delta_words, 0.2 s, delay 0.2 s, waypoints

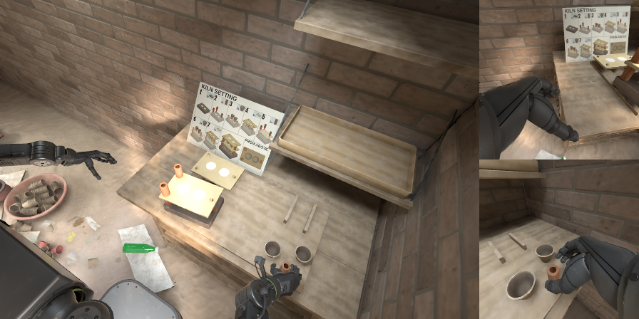R 178 790 222, 8 76 64, 99 1 -13, 44, tips 12 11 104, 18 67 105, 3 68 106, -11 68 103, -23 69 92. L -481 776 572, 56 79 -24, -32 -7 -95, 75, tips 13 5 105, 18 -83 105, 3 -83 105, -11 -84 103, -23 -81 90. Base. Camera 897, 4 77 64, 100 -5 0

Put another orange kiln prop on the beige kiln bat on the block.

R right 12 down 6 near 8 cw 1 open 1t500500500i500500500m500500500l500500500 L right 0 tipaway 0 close 1t500499500i500500500m500501500r500500500l499497498 B500501500
